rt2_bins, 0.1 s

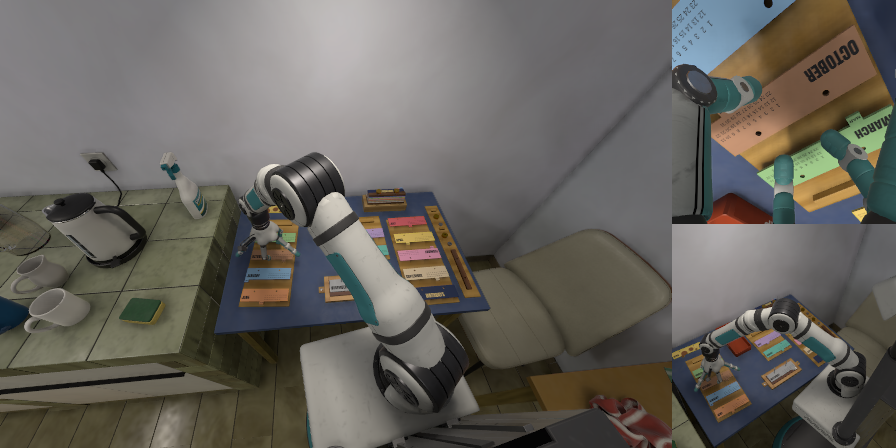R 588 290 57, 0 0 -100, 97 -24 0, 64, tips 0 -40 146, 113 -37 129, 23 33 147, -24 33 146, -113 -37 129. Base. Camera 17 170 844, 62 -16 -77, -24 -97 0

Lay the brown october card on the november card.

0 128 128 123 128 127 128 157 128 130 128 127 128 129 127 126 128 129 127 127 128 128 128 128 128 128
